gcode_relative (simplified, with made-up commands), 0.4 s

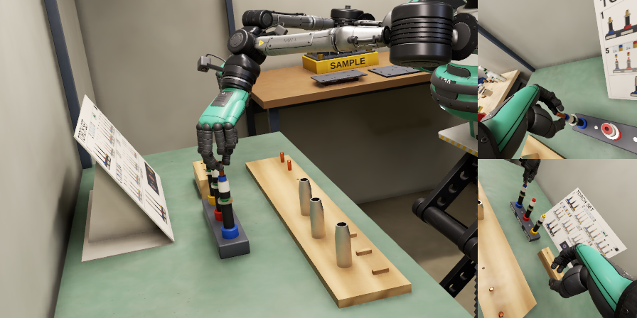R 529 -288 184, 0 0 -100, 86 50 0, 17, tips 15 31 124, 24 63 126, 6 63 125, -10 40 66, -21 39 59. L 647 90 170, 0 0 -100, -76 -65 0, 12, tips 15 -33 124, 24 -61 125, 6 -60 125, -10 -40 66, -22 -39 59. Base. Camera 774 1106 519, -15 -93 -32, -97 20 -12

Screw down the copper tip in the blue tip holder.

T1 G91 G1 X0.0 Y0.0 Z0.0 A0.0 B0.0 C0.0 S17.0
T2 G91 G1 X0.9 Y-0.9 Z0.3 A0.3 B-0.3 C26.3 S1.0
T2 M100 (thumb) 0.1 -4.6 0.0
T2 M100 (index) 0.1 7.6 0.1
T2 M100 (middle) 0.1 0.0 -0.5
